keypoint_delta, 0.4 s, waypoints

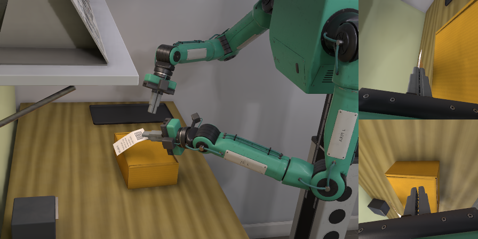R -34 705 1569, -20 88 -43, 90 34 29, 3. L -41 703 1360, -88 24 40, 30 95 9, 0. Base. Camera 862, 4 42 91, 100 -9 0

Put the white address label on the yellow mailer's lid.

R500500500496498499504501502 L538499562500504498497496497 B500500500
